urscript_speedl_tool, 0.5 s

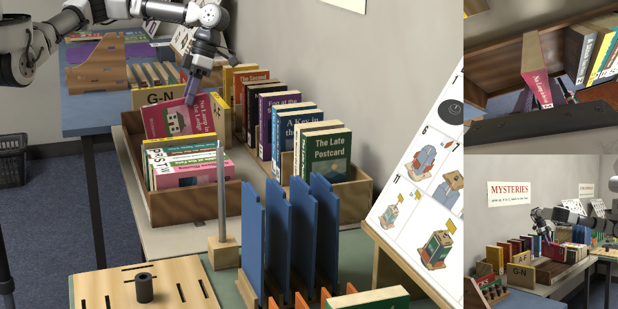R -127 459 1559, -34 91 -22, 26 -13 -96, 32. Base. Camera 630, -1 37 93, 100 2 0

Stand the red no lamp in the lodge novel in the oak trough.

speedl(in_tool([-0.008, 0.115, 0.067, -0.05, -0.22, 0.03]), a=5)
rq_move(202)
set_base([0.000, 0.000, 0.000])
